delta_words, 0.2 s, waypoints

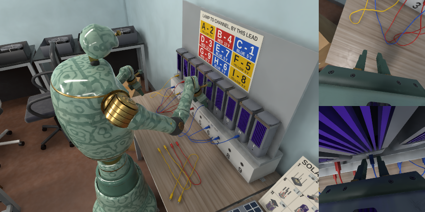R 234 802 1001, 45 88 18, 38 0 -93, 28. L -180 825 1188, 32 93 20, 53 0 -85, 28. Base. Camera 981, -4 63 78, 100 6 0

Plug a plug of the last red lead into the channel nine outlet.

R left 5 up 3 near 2 L right 0
